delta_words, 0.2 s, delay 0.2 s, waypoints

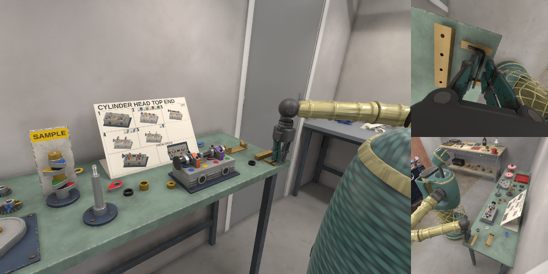R 365 425 924, -1 100 1, 60 1 -80, 19. Base. Camera 456, 2 35 94, 100 -5 0

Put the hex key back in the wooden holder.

R left 6 up 70 near 5 tipaway 0 B500500500
